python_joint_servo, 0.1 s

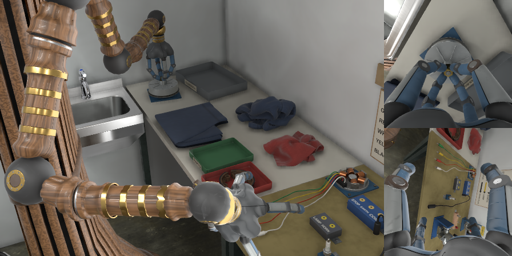R joints -49 -34 79 106 78 -82 -12, 461 -478 206, 48 55 -68, 88 -31 37, 195, tips 0 -110 179, 109 0 179, 0 109 179, -109 0 179. L joints 67 15 -4 87 2 -102 -142, 329 749 96, 1 -1 -100, -21 98 -1, 19, tips 0 20 177, 18 1 176, -1 -18 177, -19 0 177. Torso joints 581. Base. Camera 219 -1336 962, 10 87 -49, 99 -14 -5
right.servo_j([-0.848, -0.588, 1.373, 1.851, 1.358, -1.429, -0.215])
right.gripper.move(0.195)
right.move_thumb(0.000, -0.110, 0.179)
right.move_index(0.109, 0.000, 0.179)
right.move_middle(0.000, 0.109, 0.179)
right.move_ring(-0.109, 0.000, 0.179)
left.servo_j([1.176, 0.254, -0.065, 1.521, 0.030, -1.775, -2.471])
left.gripper.move(0.019)
left.move_thumb(0.000, 0.020, 0.177)
left.move_index(0.018, 0.001, 0.176)
left.move_middle(-0.001, -0.018, 0.177)
left.move_ring(-0.019, 0.000, 0.177)
torso.move(0.581)
base.move(0.000, 0.000, 0.000)

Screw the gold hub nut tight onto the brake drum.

left.servo_j([1.188, 0.256, -0.083, 1.519, 0.025, -1.777, -2.606])
left.gripper.move(0.004)
left.move_thumb(0.000, -0.006, 0.159)
left.move_index(-0.016, -0.003, 0.149)
left.move_middle(0.001, 0.018, 0.150)
left.move_ring(0.017, 0.004, 0.151)
